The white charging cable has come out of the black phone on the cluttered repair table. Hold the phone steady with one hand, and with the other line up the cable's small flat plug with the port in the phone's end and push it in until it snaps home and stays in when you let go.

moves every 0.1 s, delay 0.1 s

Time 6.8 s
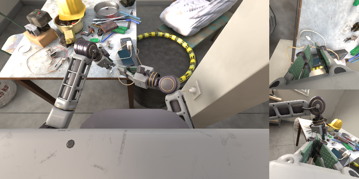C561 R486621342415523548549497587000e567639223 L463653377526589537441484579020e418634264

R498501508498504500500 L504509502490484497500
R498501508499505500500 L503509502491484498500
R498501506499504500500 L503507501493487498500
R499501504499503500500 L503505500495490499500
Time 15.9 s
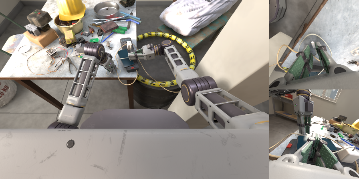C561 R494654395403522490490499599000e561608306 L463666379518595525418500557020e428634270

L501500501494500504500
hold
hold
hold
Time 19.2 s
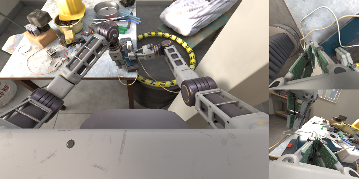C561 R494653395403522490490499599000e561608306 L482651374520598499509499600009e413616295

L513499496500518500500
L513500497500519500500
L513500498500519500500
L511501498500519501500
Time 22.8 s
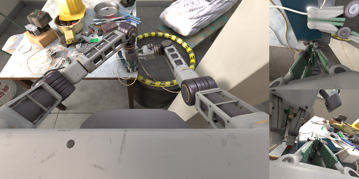C561 R494654395403522490490499599000e561608306 L496657375507598484590501544009e426605308

L497500503501504500500
L497500503501503500500
L497500504501502500500
hold
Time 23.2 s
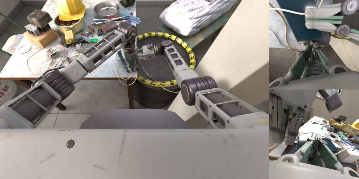C561 R494654395403522490490499599000e561608307 L495657375507598483592501540009e425605309

hold
hold
L497500506501500500500
L496500508500500500500
R502517494 L496500508500500499500
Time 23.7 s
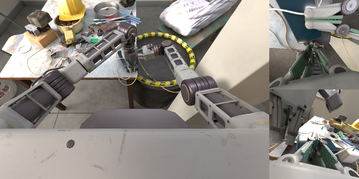C561 R494654395403522490490498599000e561608307 L495657375507598483592501539009e426604309

L496500508500500499500
hold
L495500509501500500500
hold
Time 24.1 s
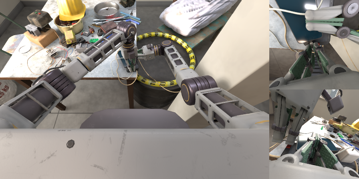C561 R494654396403522491490498599000e561607307 L495657375508597479592500539009e427604310

hold
hold
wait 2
L499500501501499500500
L499501501503498501500
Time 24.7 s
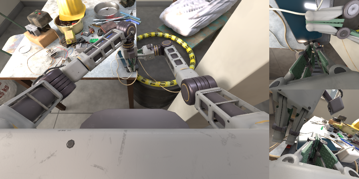C561 R494654396403522491490498599000e561607307 L495657376509597478592500539009e427604310

L500501500503496501500
L501500499501494501500
L501500499
L501500499500498500500
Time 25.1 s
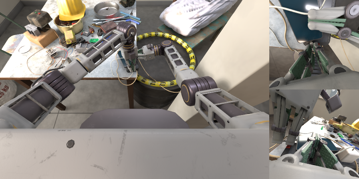C561 R494654395403522490490499599000e561608306 L495657375509598481589500545009e426605308

hold
R501516494
L500500499
L500499499499500500500
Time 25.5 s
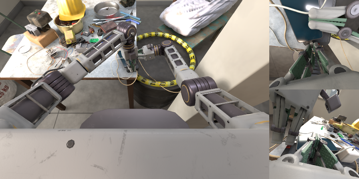C561 R494654395403522490490499599000e561608306 L496657375509598482589500546009e426605308

L499499500498500499500
R501516493 L500498501496500498500
hold
L500499500498500499500
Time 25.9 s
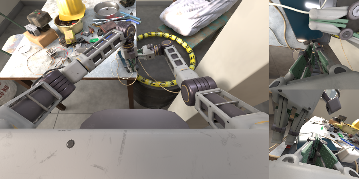C561 R494654395403522490490499599000e561608306 L496657375511597478589500546009e426605308

hold
L499499500499500500500
hold
hold
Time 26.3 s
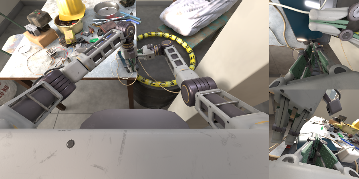C561 R494654395403522491490499599000e561608306 L495657374511597477589501546009e427604309

L499499501500501500500
L499499502
L499500502
L499500502
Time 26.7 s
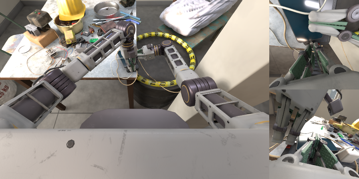C561 R494654395403522491490499599000e561608306 L495657375511597476589501545009e427604309

hold
L500500502
hold
L501500502
L501500502501502500500
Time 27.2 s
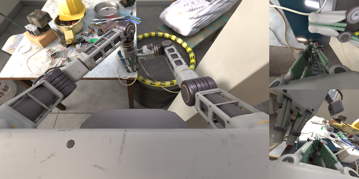C561 R494654395403522491490498599000e561608306 L495657375511596476589501545009e428603309

L500500502501503499500
L498500502500504499500
L498500502500504500500
L497500502501503500500
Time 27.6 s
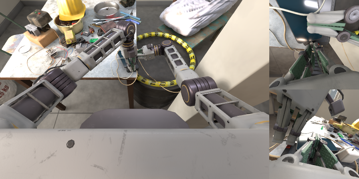C561 R494654395403522491490498599000e561608306 L495657375511596475591501542009e428603310

L497500502501503500500
L497500503
hold
hold
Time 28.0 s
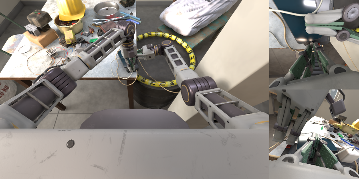C561 R494654395403522491490498599000e561608306 L495657375510596474592501538009e428603310

R502516493 L497501504502500501500
L497501506503500501500
L496501507504500501500
L496501508505500502500
R501517493 L495501508505499502500
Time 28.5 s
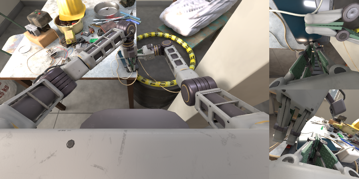C561 R494654396403522491490498599000e561608306 L495657376509597476593501538009e428603310

R501518493 L495501508505499502500
L495501509505500502500
hold
L495500509
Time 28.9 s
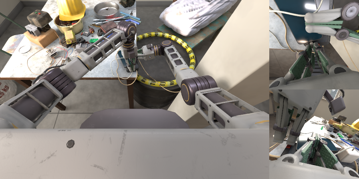C561 R494654396403522491490498599000e560607307 L495657376507597479593501538009e427603311

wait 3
L495500510
L494500510504499501500
L494500510505499502500
L493500510505500502500
L496499507
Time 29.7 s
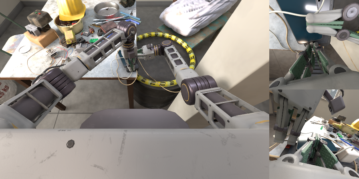C561 R494654396403522492491497600000e560607307 L494657377507598481592501538009e426603310

L496499506504500502500
R502518489 L495499508
hold
L494498509
